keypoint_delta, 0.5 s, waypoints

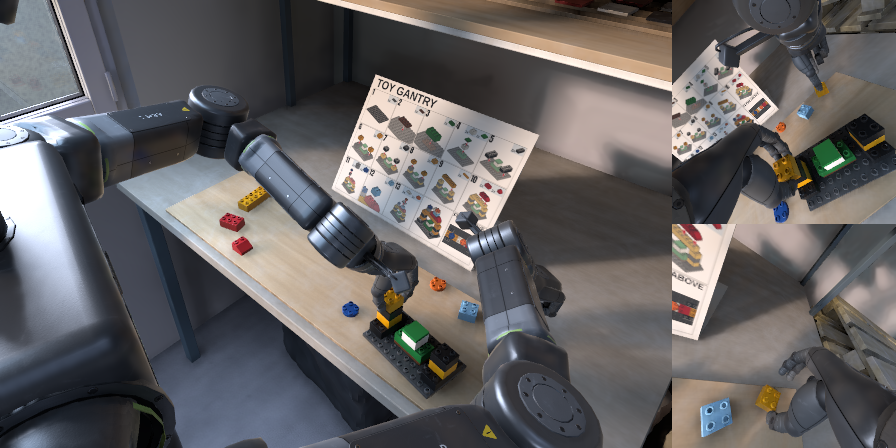R 322 645 549, 1 100 1, 93 -1 37, 53, tips 15 13 125, 24 81 125, 6 81 125, -9 40 65, -22 40 59. L 98 618 553, 1 100 1, -77 1 -64, 26, tips 14 -24 124, 24 -65 125, 6 -65 125, -10 -43 56, -22 -42 51. Base. Camera 705, 0 63 78, 100 0 0

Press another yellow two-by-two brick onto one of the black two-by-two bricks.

R501501501496499498504499501t500500500i500501500r500500500l500500499 L500500501511501508488501489t504476493i498511497m500510496r500500500l500500500 B500500500
